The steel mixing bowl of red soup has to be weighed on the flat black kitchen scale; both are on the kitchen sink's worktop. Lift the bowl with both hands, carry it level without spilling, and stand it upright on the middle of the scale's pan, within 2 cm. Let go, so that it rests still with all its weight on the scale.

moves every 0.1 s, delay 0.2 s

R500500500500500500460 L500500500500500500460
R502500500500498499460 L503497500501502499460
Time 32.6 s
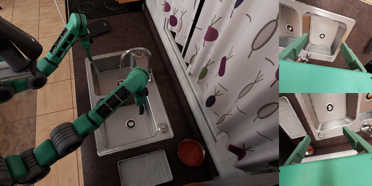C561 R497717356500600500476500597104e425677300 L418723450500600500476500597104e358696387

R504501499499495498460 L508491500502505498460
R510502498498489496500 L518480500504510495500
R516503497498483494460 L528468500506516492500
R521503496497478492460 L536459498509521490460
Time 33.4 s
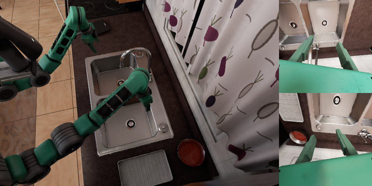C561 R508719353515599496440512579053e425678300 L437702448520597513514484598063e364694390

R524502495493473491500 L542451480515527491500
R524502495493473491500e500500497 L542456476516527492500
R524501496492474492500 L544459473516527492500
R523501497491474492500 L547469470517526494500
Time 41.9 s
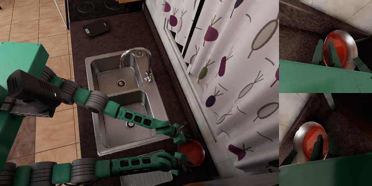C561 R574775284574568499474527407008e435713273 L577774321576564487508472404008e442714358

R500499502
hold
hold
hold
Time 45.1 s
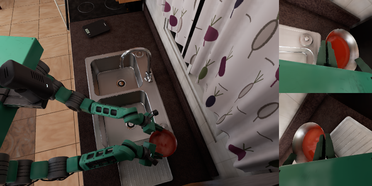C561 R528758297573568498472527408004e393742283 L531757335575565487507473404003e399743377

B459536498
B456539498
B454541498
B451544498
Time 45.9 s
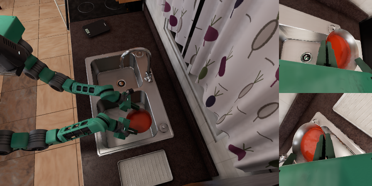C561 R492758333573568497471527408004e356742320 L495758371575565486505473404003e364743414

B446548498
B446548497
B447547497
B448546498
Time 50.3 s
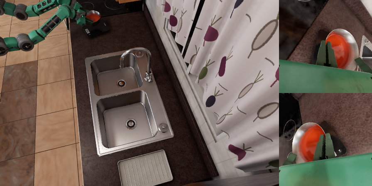C561 R404758566567568529513527405004e287741496 L391758601574565519546473415003e254743584

R515509505 L516509506
R514516505 L515516506
R510522504 L511522504
R505521502 L506521503
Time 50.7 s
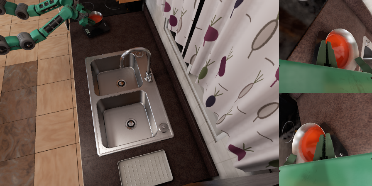C561 R410763568567569528512527405004e291740498 L396762603574565519546473415003e257742585

R502517501 L503517501
R501510500 L502510501
R501506500 L502506501
hold
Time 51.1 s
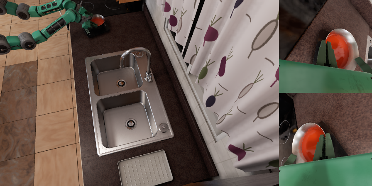C561 R411770568567569528512527405004e291741498 L398770603574565519546473415003e258743585

hold
R499501500
hold
hold
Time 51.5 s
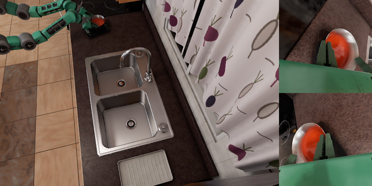C561 R412771568568568528512527405004e291741498 L398770603574564519546473415003e258743585

R499501500500498500525 L500501501500499500525
hold
hold
hold
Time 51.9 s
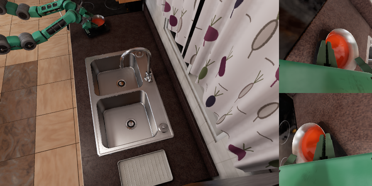C561 R412771568567568529513527405004e291741498 L398770603574564519546473415003e258743585

hold
hold
hold
hold
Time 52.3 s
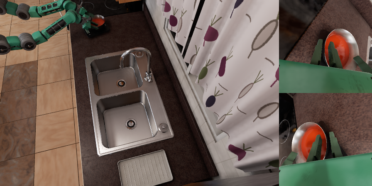C561 R411771568567568529514527405031e291742497 L398770604574564520546473416028e258743585

R499496500500500500526 L499497500500500500526
R497490499 L497490499
R491479497 L492479497
R484468494 L484468493
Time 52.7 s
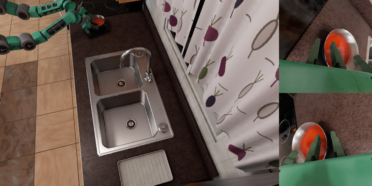C561 R411769568567568529514527405031e291742497 L398769604574564520546473416031e258743585

R475461491 L474462489
R466462488 L466462487
R460467485 L461467485
R459472484 L459473484
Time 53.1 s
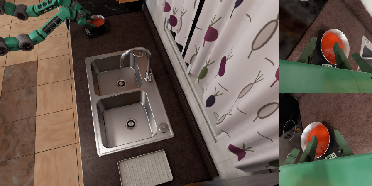C561 R402755565567568529514527405057e285743495 L388755600574564520546472416057e252744583

R464480486 L464480485
R474487490 L474487490500500501500
R485493494 L485493494
hold
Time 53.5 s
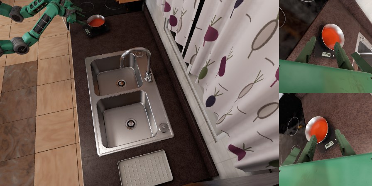C561 R387747559567568529514527405057e277745490 L374746595574564520546473416057e242747582

hold
hold
hold
hold
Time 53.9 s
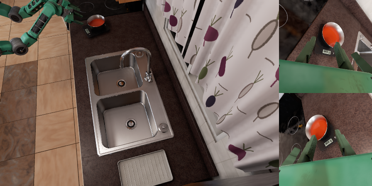C561 R386746559567568529514527405057e276746489 L373745594574565520546473416057e241747581

hold
hold
hold
hold
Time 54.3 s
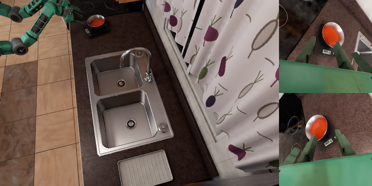C561 R386746559567568529514527405057e276746489 L373745594574565520546473416057e241747581

hold
hold
hold
hold
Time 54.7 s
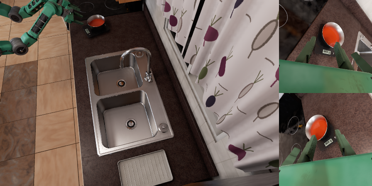C561 R386746559567568529514527405057e276746489 L373745594574565520546473416057e241747581

hold
hold
hold
hold
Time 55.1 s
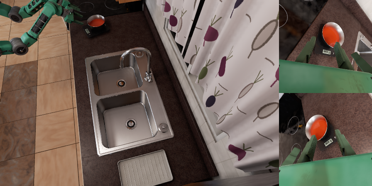C561 R386746559567568529514527405057e276746489 L373745594574565520546473416057e241747581

done
